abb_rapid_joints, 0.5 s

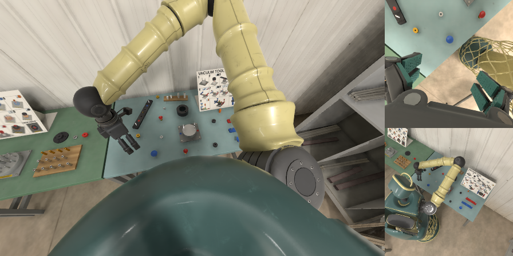R joints 115 23 69 129 102 68 0, 481 57 307, 0 0 -100, -99 -17 0, 112. Torso joints 827. Base. Head -33 57. Camera 109 -38 802, 46 -30 -83, -54 -84 0
MoveAbsJ [115.2,22.8,69.2,129.1,102.4,67.5,0.0], vmax, fine, tool0;
g_MoveTo 111.9;
Set_torso [826.9];
Set_base [0.0,0.0,0.0];
Set_head [-32.8,56.6];

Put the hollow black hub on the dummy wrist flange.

MoveAbsJ [113.5,34.6,59.6,127.5,95.9,65.8,11.8], vmax, fine, tool0;
Set_base [0.2,0.0,0.0];
